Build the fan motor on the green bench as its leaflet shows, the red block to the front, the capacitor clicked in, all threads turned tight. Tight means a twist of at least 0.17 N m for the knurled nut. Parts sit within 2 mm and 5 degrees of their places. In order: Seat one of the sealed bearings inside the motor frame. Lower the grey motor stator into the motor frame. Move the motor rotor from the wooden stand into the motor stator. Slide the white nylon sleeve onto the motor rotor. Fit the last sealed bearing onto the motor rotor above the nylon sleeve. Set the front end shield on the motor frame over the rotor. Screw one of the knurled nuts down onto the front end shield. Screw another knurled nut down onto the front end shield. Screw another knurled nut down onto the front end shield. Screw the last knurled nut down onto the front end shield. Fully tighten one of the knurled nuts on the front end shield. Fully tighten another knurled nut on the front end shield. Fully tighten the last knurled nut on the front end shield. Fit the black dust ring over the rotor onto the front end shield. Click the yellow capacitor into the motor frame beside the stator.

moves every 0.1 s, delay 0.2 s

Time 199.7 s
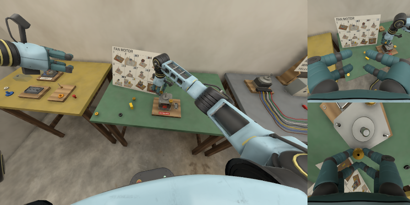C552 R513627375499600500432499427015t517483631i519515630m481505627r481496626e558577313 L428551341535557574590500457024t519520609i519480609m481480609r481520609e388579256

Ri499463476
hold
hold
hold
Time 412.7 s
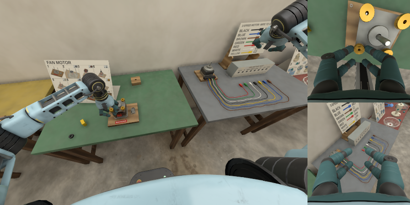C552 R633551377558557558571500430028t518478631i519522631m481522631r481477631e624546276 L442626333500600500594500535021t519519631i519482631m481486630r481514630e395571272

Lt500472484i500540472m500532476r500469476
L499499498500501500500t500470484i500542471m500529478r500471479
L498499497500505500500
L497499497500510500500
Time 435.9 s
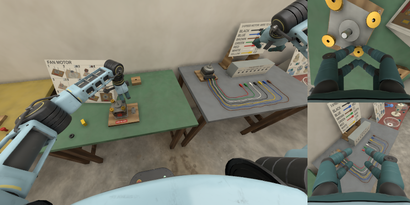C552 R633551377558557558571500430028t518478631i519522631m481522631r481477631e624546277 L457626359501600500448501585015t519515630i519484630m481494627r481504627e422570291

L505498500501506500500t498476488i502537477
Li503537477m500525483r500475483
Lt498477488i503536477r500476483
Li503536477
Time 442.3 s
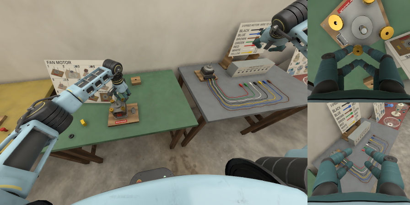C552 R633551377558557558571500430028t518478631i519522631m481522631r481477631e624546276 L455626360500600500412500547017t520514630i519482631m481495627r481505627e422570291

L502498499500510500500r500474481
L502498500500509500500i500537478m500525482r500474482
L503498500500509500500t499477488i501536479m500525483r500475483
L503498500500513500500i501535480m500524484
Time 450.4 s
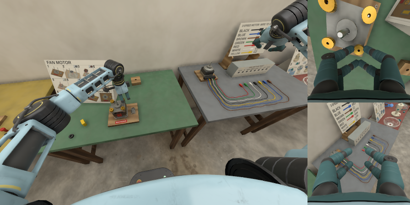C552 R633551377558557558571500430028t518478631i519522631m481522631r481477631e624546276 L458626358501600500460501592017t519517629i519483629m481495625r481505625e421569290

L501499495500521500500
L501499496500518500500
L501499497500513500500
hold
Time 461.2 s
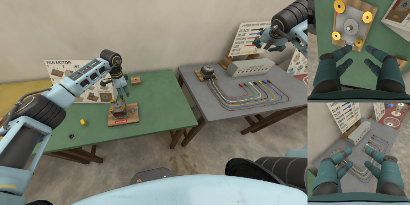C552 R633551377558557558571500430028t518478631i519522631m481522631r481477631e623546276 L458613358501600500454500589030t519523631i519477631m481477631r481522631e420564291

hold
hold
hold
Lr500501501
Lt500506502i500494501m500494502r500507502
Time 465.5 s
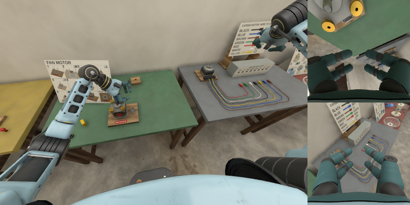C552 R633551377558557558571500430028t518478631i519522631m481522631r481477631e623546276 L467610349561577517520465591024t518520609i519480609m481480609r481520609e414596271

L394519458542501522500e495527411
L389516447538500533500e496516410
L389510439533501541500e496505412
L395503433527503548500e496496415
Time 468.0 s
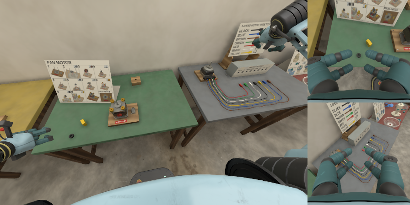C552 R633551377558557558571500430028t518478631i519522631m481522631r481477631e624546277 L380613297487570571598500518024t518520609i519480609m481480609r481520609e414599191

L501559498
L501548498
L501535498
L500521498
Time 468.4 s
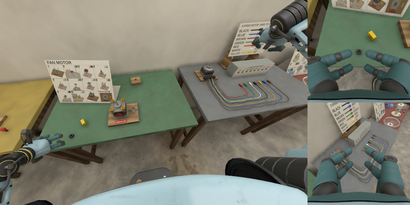C552 R633551377558557558571500430028t518478631i519522631m481522631r481477631e623546277 L380631297487569571598500518024t518520609i519480609m481480609r481520609e419601189

hold
hold
hold
hold
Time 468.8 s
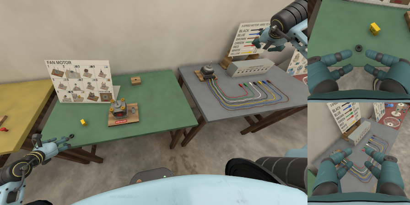C552 R633551377558557558571500430028t518478631i519522631m481522631r481477631e623546277 L380640297487569571598500518024t518520609i519480609m481480609r481520609e421602190

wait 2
L500502501497500499500
L499505504492500498500
L498509509483500496500e476505525
L497514513475500495500e463504539
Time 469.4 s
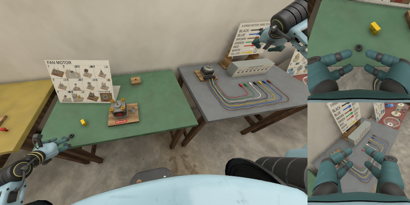C552 R633551377558557558571500430028t518478631i519522631m481522631r481477631e623546277 L380641297487570570598500518024t518520609i519480609m481480609r481520609e421602190

L496517517468500494500e452501553
L495520519464499494500e448496565
L494520519462499494500e452493574
L493520517462499494500e462491579
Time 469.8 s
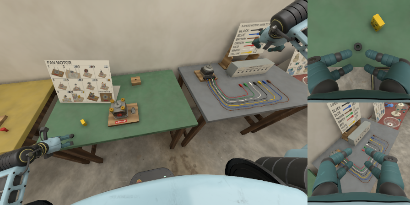C552 R633551377558557558571500430028t518478631i519522631m481522631r481477631e623546277 L380646301492584553598499517024t518520609i519480609m481480609r481520609e411603200

L493519514466500495500e476492573
L494518511473500496500
L496515507482500498500
L498511504
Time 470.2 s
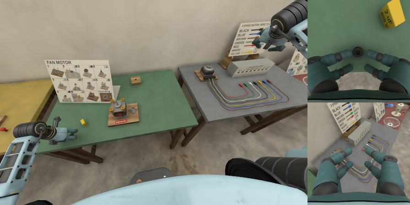C552 R633551377558557558571500430028t518478631i519522631m481522631r481477631e624546277 L379653306498599516598499518024t518520609i519480609m481480609r481520609e399601223

hold
hold
hold
hold
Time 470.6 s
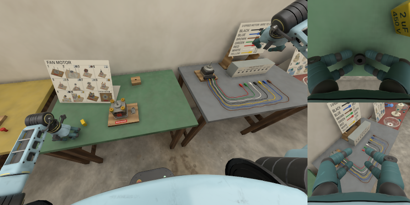C552 R633551377558557558571500430028t518478631i519522631m481522631r481477631e624546276 L378657307500600500598500518024t518520609i519480609m481480609r481520609e397601233

hold
L500500499
Lt500495500i500505500m500505500r500495500
hold
Lt500495500i500505500
L500500499t500495500i500505500m500505500r500495500
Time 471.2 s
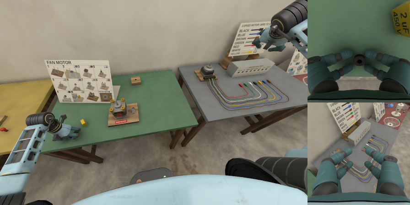C552 R633551377558557558571500430028t518478631i519522631m481522631r481477631e624546277 L378658308500600500598500518023t518519609i519481609m481480609r481519609e397601233

Lt500495500i500505500m500505500r500495500
Lt500495500i500505500m500505500
Lt500495500i500505500m500505500r500495500
Lt500495500i500505500m500505500r500495500
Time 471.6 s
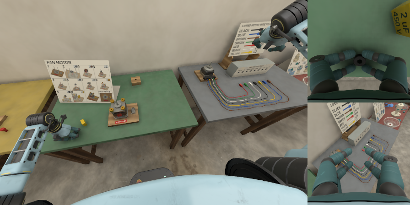C552 R633551377558557558571500430028t518478631i519522631m481522631r481477631e624546277 L378658308500600501598500518008t519512609i519488609m481487609r481513609e398601233

Lt500495500i500505500m500505500
L500500499t500496500i500505500m500505500r500495500
L500501499t500499499i500501499m500501499r500499499
L500502499t500497498i500505497m500504497r500496497
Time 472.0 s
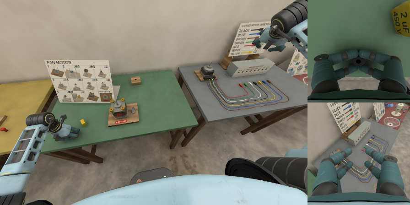C552 R633551377558557558571500430028t518478631i519522631m481522631r481477631e624546277 L378658308500600501598500518000t518507609i519492609m481492609r481508609e397601233

Lt500495496i500508494m500507495r500493495
L500502499t500494496i500509494m500508494r500492494
Lm500507495r500493495
hold
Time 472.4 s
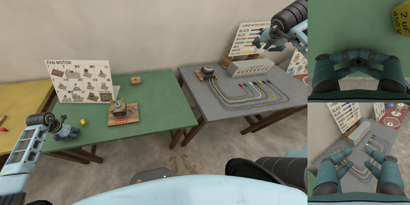C552 R633551377558557558571500430028t518478631i519522631m481522631r481477631e624546277 L378658308500600501598500518000t519505609i519494609m481494608r481506608e397601233

hold
hold
hold
hold
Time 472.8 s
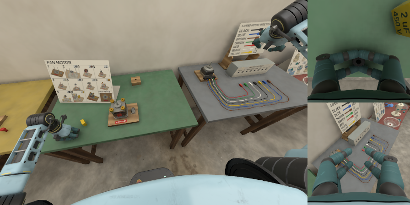C552 R633551377558557558571500430028t518478631i519522631m481522631r481477631e624546277 L378658308500600501598500518000t519505608i519494608m481494608r481506608e397601233

L500498499
L501493500
L505482502
L511469506e492492505
L522456512t500497498i500505496m500504497r500496497e489487510
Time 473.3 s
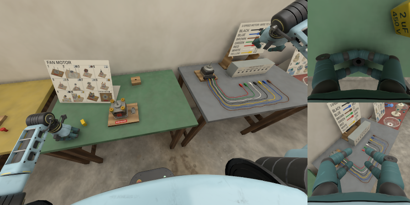C552 R633551377558557558571500430028t518478631i519522631m481522631r481477631e624546277 L378657308500600500598500518000t519505608i519494609m481494608r481506608e398601233

L533448518t500496498i500506496m500505497r500495497e484481516
L545445525500500499500t500496497e482475525
L553447529t500495497i500507495m500506496r500494496e485474533
L559452532499501499500t500495496i500508494m500507495r500493495e490474541
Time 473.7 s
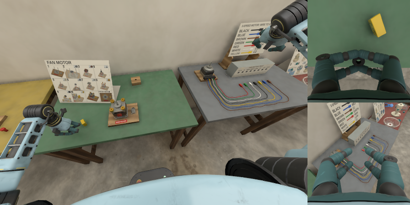C552 R633551377558557558571500430028t518478631i519522631m481522631r481477631e624546277 L387642313499600501598501518000t519505609i519494609m481494608r481506608e393596237

L563457533e496475547
L566462535e501474552
L568465537e507473556
L570470538e515473558
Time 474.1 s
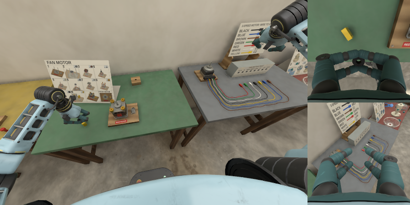C552 R633551377558557558571500430028t518478631i519522631m481522631r481477631e624546276 L406628324499600500598501517000t519505609i519494609m481494608r481506608e391588250

L571473539500500499500e522473559
L571478539e532479558
L569482538e536479554
L561488533e537483546
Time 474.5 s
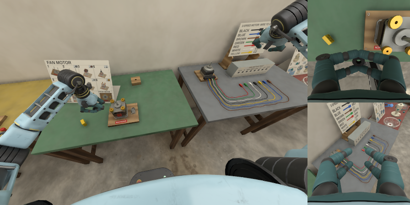C552 R633551377558557558571500430028t518478631i519522631m481522631r481477631e624546276 L425621334500600499598500517000t519505609i519494609m481494608r481506608e394582263

L549494527
L533499518
L519502510
L508502504t500496497i500507495m500506496r500495496
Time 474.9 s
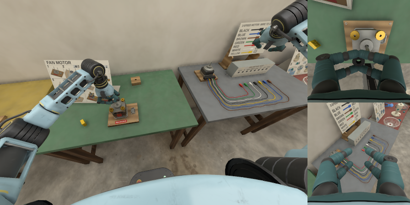C552 R633551377558557558571500430028t518478631i519522631m481522631r481477631e623546276 L443617345500600499598500517000t519505609i519494609m481494608r481506608e404576278

Lt500497498i500505496m500504497r500496497
hold
hold
Li500506496
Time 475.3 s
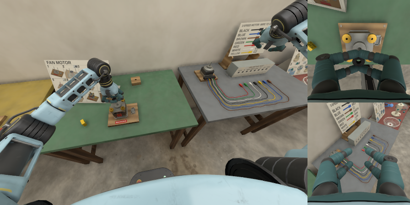C552 R633551377558557558571500430028t518478631i519522631m481522631r481477631e624546276 L447618347500600500598500517000t519505609i519494609m481494608r481506608e408576281

hold
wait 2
L499501499
L499503499
L499505499
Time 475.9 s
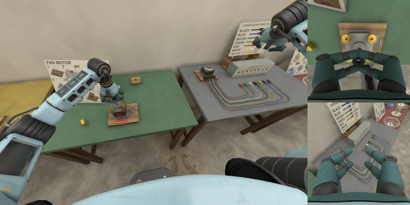C552 R633551377558557558571500430028t518478631i519522631m481522631r481477631e624546276 L447618347500600500598500517000t519505609i519494609m481494608r481506608e408576281

L499506498
L499506498
L499506498
L499505499
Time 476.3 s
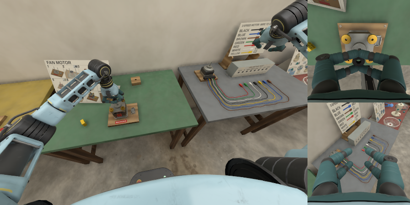C552 R633551377558557558571500430028t518478631i519522631m481522631r481477631e624546276 L447620347500600500599500517000t519505609i519494609m481494608r481506608e408577281

L499504499
hold
hold
hold
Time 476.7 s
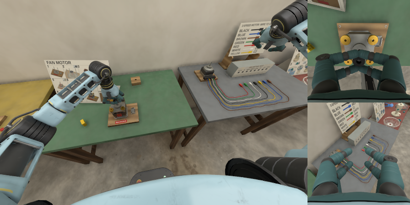C552 R633551377558557558571500430028t518478631i519522631m481522631r481477631e623546276 L447621347500600500599500517000t519505609i519494609m481494608r481506608e408577281

Lm500505497
Lr500495497
hold
L499501499
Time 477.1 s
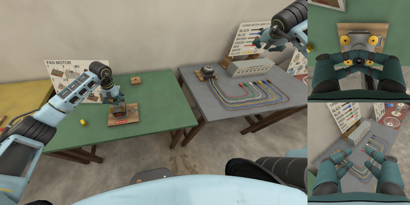C552 R633551377558557558571500430028t518478631i519522631m481522631r481477631e623546276 L447621347500600500599500517000t519505609i519494609m481494608r481506608e408577281

L499504499
L499509498t500496497m500505496
L499515498
L499519498i500507495m500506496r500494496
L499519499t500495497
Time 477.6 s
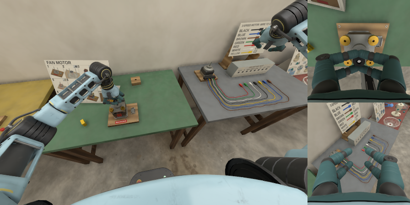C552 R633551377558557558571500430028t518478631i519522631m481522631r481477631e623546276 L447622347500600500599500517000t519505609i519494609m481494608r481506608e408577281

L499515499i500508494m500507495r500493495
L499510499
L499506498t500495496
hold
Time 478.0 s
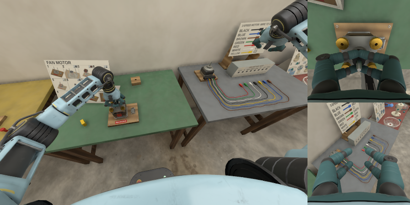C552 R633551377558557558571500430028t518478631i519522631m481522631r481477631e623546276 L447629347500600499598500517000t519505609i519494609m481494608r481506608e409579280

hold
hold
hold
Lt500496497i500507495m500505496r500494496
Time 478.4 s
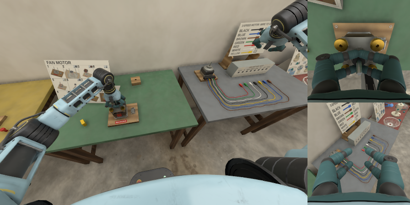C552 R633551377558557558571500430028t518478631i519522631m481522631r481477631e623546276 L447630347500600500598500517000t519505609i519494609m481494608r481506608e409580280

Lt500497498i500506497m500504497r500495497
L499500499t500498498i500504497m500503497r500497497
Lt500503499i500499499m500498499r500502499
Lt500508500i500493500m500493500r500507500
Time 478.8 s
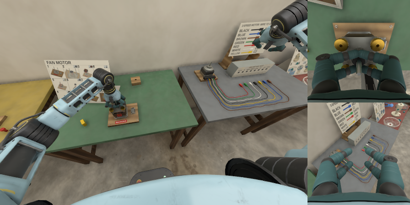C552 R633551377558557558571500430028t518478631i519522631m481522631r481477631e623546276 L447630347500600500598500517000t519505609i519494609m481494608r481506608e409580280

Lt500509501i500491501m500491501r500509501
Lt500508501r500508501
Lt500506501i500494501r500506501
Li500496500r500502500
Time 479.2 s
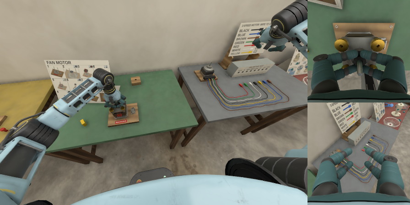C552 R633551377558557558571500430028t518478631i519522631m481522631r481477631e624546276 L447630347500600500598500517008t519512609i519488609m481488609r481512608e409580280

Li500497500
hold
Li500500501
Lt500499500i500502499m500502499r500498499
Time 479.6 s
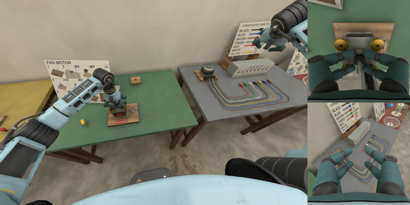C552 R633551377558557558571500430028t518478631i519522631m481522631r481477631e623546276 L447630347500600500598500517017t519516609i519484609m481485609r481516609e409580280

Lt500497498i500506497m500505497r500495497
Lt500494497i500509495m500508495r500492495
Lt500496498i500506497m500505497r500494497
Lt500501502i500497502m500496502r500503502
hold
Lt500503502
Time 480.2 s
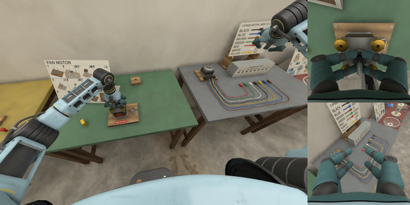C552 R633551377558557558571500430028t518478631i519522631m481522631r481477631e624546276 L447630347500600500598500517005t519512606i519491606m481491605r481509605e409580280

Rt500497501i500503500m500503501r500498501 Lt500502501m500497502r500503502
Rt500487503i500513503m500513503r500487503
Rt500473503i500528503m500528503r500472503
Rt500463500i500538500m500538500r500462500 Lt500501501
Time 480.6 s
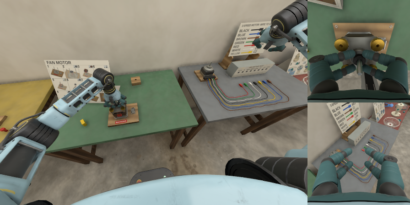C552 R633551377558557558571500430029t518477631i519523631m481523631r481477631e624546276 L447630347500600500598500517013t519514609i519486608m481486608r481514608e409580280

Rt500470498i500533498m500534498r500467498
Rt500480497m500522497 Lt500501501
hold
hold
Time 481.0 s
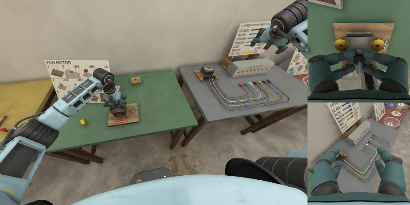C552 R633551377558557558571500430097t518442633i519556634m481556633r481444634e623546276 L447630347500600500598500517014t519515609i519485609m481485609r481515609e409580280

Ri500502499r500498499
L499498499t500502501m500499501
L499493499
L499484499
L499472498501501499500t500499500
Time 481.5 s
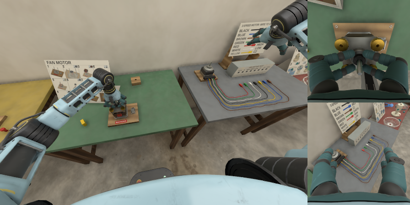C552 R633551377558557558571500430112t518433631i519566632m481566631r481434631e623546276 L447630347500600500598500517014t519515609i519485609m481485609r481515609e409580280

L498461498505502498500m500500499
L497451497511504495500
L494445495519507493500
L492441494526510490500
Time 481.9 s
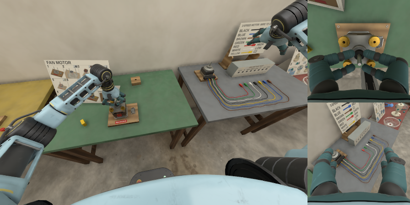C552 R633551377558557558571500430112t518433631i519566631m481566631r481434631e624546276 L447623347501600501599499516015t519516610i519485609m481485610r481515609e408578280

L490440493532513489500e459496460
L488440492536514488500e459497452
L487439491538514489500
L485439491540513490500
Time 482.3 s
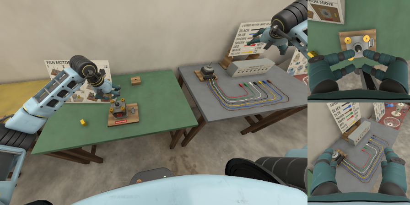C552 R633551377558557558571500430112t518433631i519566631m481566631r481434631e624546276 L445603346513595529599485503014t519515609i519485609m481485609r481515609e394575268

L484438490538513493500
L483437490535512495500
L480434490530512499500
L478431490523512504500
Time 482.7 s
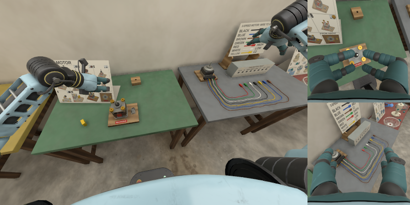C552 R633551377558557558571500430112t518433631i519566631m481566631r481434631e624546276 L441586345527577558596478484014t519515609i519485609m481485609r481515609e385573255

L474432490517512508500
L472438489512511510500
L472449489508510510500
L476463490505507508500
